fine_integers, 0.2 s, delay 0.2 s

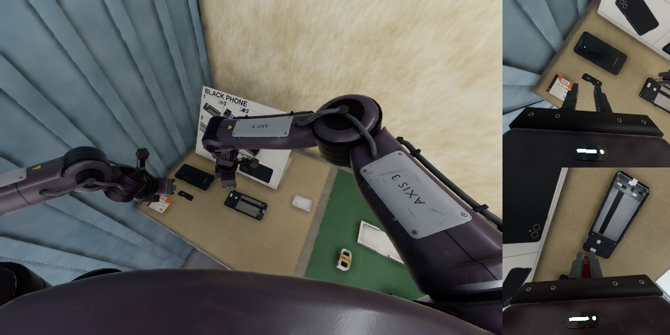R 469 116 909, 0 0 -100, -99 -16 0, 10. L 404 322 971, 45 4 -89, 9 -100 0, 30. Base. Head 5 54. Camera 129 10 1509, 58 5 -81, 9 -100 0
46928,11555,90909,23841,-20377,7,1047,40412,32170,97063,-30315,-1291,-7231,2960,0,0,0,886,9422

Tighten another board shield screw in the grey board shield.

47069,11526,90944,30311,-8254,-48,14,40390,32152,97058,-30316,-1288,-7234,2960,-8,-7,-3,911,9425
